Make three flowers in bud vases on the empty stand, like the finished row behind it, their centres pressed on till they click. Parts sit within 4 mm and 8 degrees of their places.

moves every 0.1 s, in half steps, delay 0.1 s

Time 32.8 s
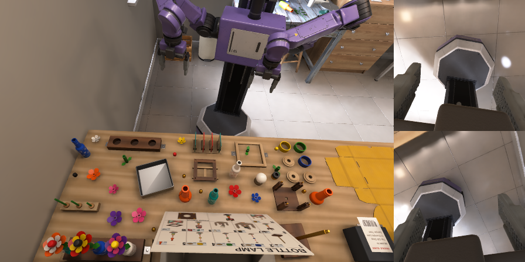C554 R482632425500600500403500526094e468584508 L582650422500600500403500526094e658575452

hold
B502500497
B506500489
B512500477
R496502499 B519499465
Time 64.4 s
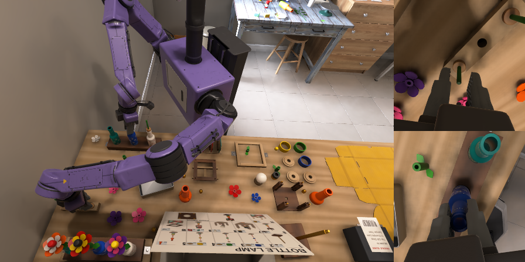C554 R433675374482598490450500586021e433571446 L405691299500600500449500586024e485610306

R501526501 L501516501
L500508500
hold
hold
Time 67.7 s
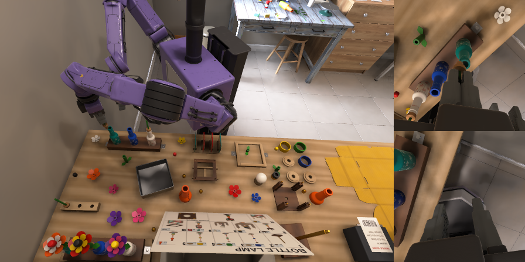C554 R418671406482598489450500586033e427571482 L412656371500600500449500586005e483582331

hold
hold
L503506511
L504514518
L504518518
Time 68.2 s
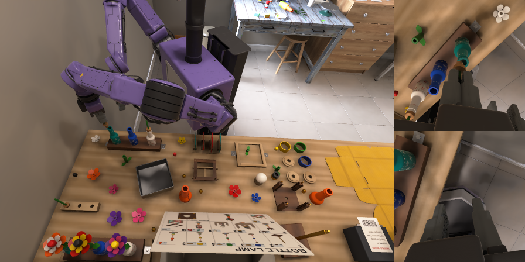C554 R418671406482598490450500586033e427571482 L412656372500600500449500586005e483581331

L501520513
L500518506
L500518503
L500516500
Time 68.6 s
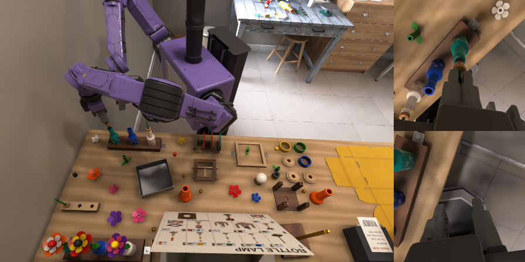C554 R418671406482598489450500586033e427571482 L413658374500600500449500586005e482582332

L500518500
L500524500
L500530500
L500530500
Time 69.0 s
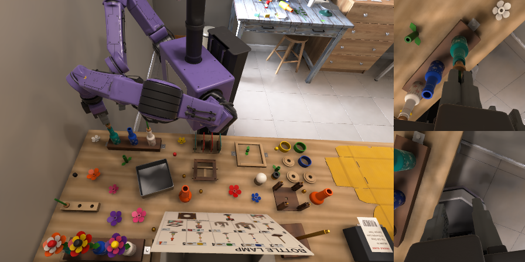C554 R418671406482598489450500586033e427571482 L413661375500600500449500586005e481583332

L501524499500500500515
hold
hold
hold
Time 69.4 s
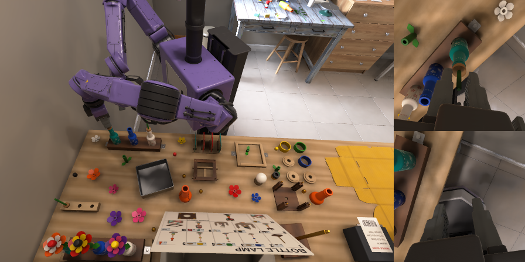C554 R418671406482598490450500586033e427571482 L413665375500600500449500586020e480584332

L500498500
L500492500
L500480500e504498499
L500468500e507494499
R503498497 L503456497e513490496
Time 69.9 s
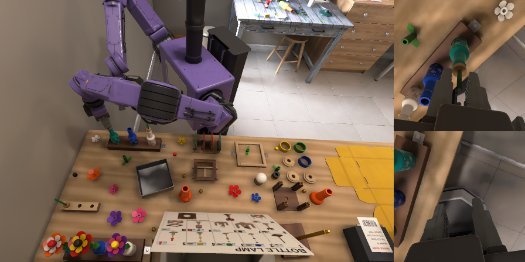C554 R418671406482598490450500586033e427571482 L413665374500600500449500586020e480583332

R512494480501498499500 L513450476500504500500e527486482
R525490457503496497497 L526450449500510500511e544486462
R541484424504494493500 L542470417500516500500e557494439
R554478398506492492500 L554496395500522500500e566506422
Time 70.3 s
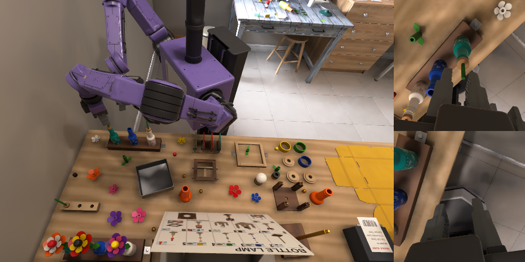C554 R419671405482598490449500586032e427571480 L413659373500600500450500587020e484582330

R563474381506492489500 L560520383499524499500e571520412
R570476374506490489500 L561534379499524499500e572530411
R571480372506490489500 L561542382499524499500
R571490372506490489500 L561544382500524500500
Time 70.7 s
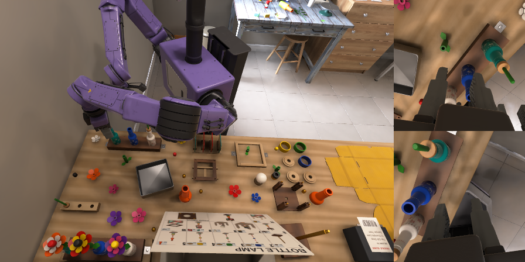C554 R427667388487599493446499584030e427570464 L422658356500600500461500592031e494583317

R570508374506490489500e509534371 L564546382500526500500e580546422
R567528377506490489500e509546371 L563546381500526500500e583552428
R561560391506490489500e506558374 L563548381499524499500e583558433
R552586405504492490500e509568380 L561548382499524499500e583560442
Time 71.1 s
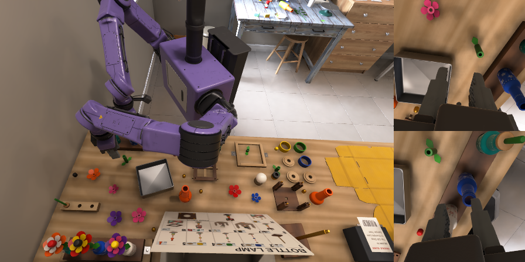C554 R436666371492600496442499582030e429574445 L430664340499600500472500596031e506590305

R545608417504492493500e510576387 L561548382499524499500e584564449
R539614426503494494500e511582397 L561546385499524499500e584564457
R533606437501494496500e511578411 L554540398499522499500
R528588448501496496500e504572432 L544532416499518499500
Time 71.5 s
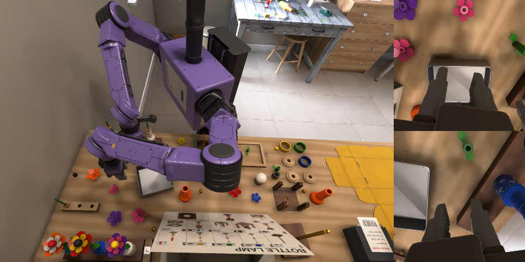C554 R445681355498600499438499579030e430585427 L440672320500600500486500599031e519599296

R517558466e501552458 L529520444
Re496532479
R500514494
hold
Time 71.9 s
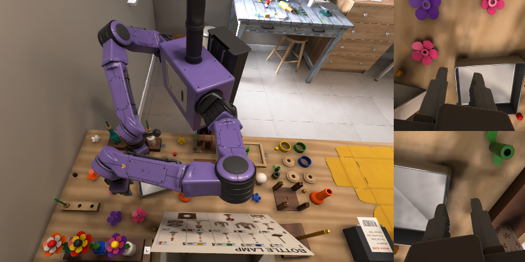C554 R449691348500600501437500577030e431594418 L446676309500600500494500600031e527605293

L500500500500500500500
hold
hold
hold
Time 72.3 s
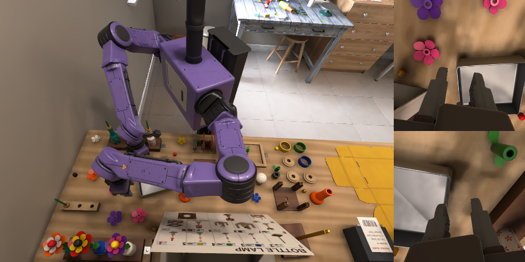C554 R449692348500600500437500577030e431595418 L446676309500600500494500600031e527606293

Re489508503
Re474520505
Re470526507
hold
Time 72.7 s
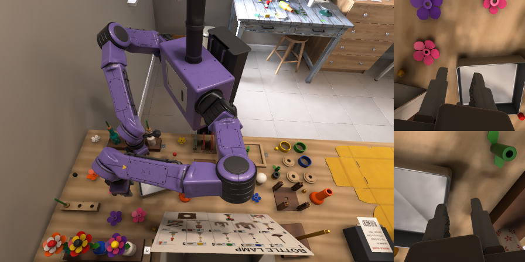C554 R449692348500600500437500577030e429596418 L446676309500600500494500600031e527606293

hold
hold
hold
hold
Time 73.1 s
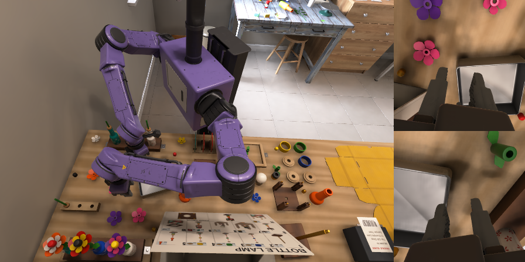C554 R449692348500600500437500577030e427598419 L446677309500600500494500600031e527606293

hold
B499500502
B498500509
B495500518
B492500529
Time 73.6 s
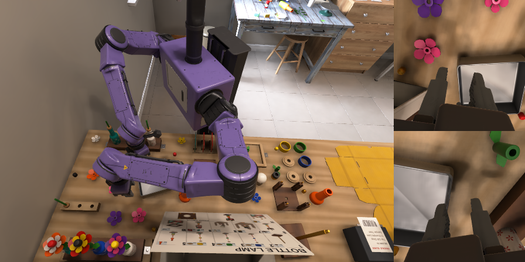C554 R449692348500600500436500577030e427598419 L447677308500600500493500600031e528606293

L504500499 B489500538
R503498500 B488499546
R503498500 B486499554
L503500500 B483499561
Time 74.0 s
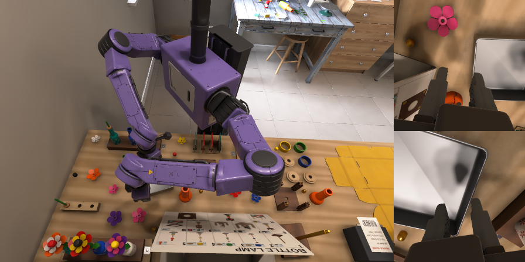C554 R463692343500600500428500569030e431598412 L465677304500600500481500598031e544606298

R503500500 B481499567
L504498501 B479499573
B478498578
B477498583
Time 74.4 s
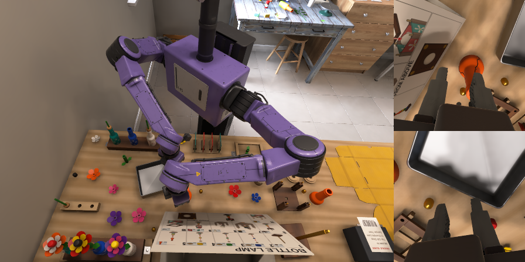C554 R486692339500600500416500554030e441598401 L496677301500600500463500593031e573606310

B477498585
B476498586
B476498587
B476498587
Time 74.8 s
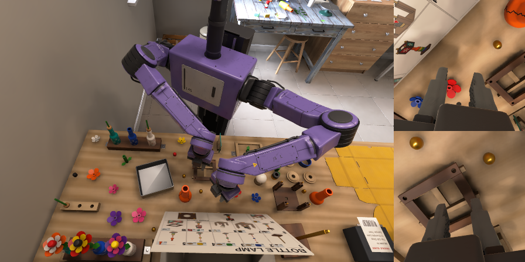C554 R515693341500600500405500532030e456598390 L534677306500600500442500581031e607606333

B476498586
R500500500 B476498584
B477498581
B479498576
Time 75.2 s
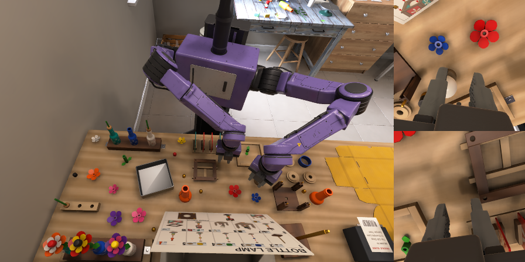C554 R540692348500600500401500511030e474598383 L566677318500600500426500567031e634606364

B481498571
B482498564
B484499558
B486499550
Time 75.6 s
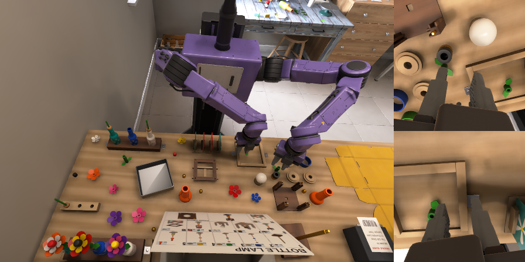C554 R564693362500600500401500488030e490598381 L596677338500600500412500548031e651606395

R497498500 B488499542
R497500497 L497500497 B491499534
B493499525
R497500497 B496499516
